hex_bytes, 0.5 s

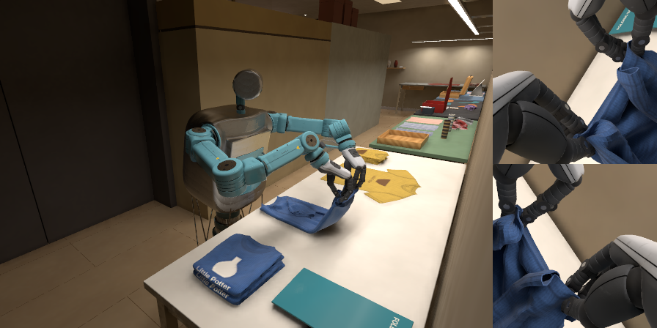R 312 439 875, 9 100 -3, 96 -9 -28, 0, tips 14 45 122, 22 55 125, 3 54 125. L 395 439 965, 4 100 -8, -40 9 91, 0, tips 16 -36 125, 22 -51 126, 7 -49 126. Base. Camera 1413, 0 34 94, 100 1 0

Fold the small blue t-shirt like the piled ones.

84977D7857CF8057FFFFF80080080080080080080080080083488978B8247F27FDFFF800800800800800800800800800800800800
